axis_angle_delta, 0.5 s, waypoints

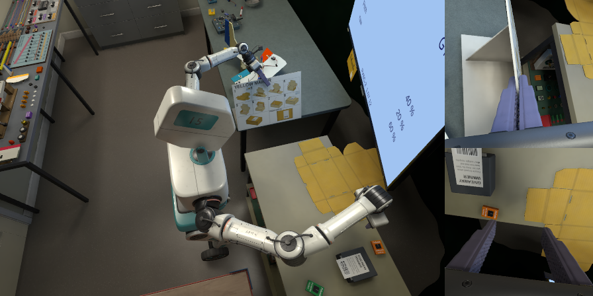R 633 -335 299, 26 0 -97, -1 100 0, 70. L 517 528 203, 51 -43 -75, 0 -87 50, 3. Base. Camera 106 -502 1303, 5 51 -86, 98 -20 -7

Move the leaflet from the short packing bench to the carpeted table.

right position: 0.0 0.0 0.0
left position: 0.0 -0.1 -0.4; rotation: -0.99 -0.11 -0.05 0.2; gripper: 0.1
base: 0.0 0.0 0.0
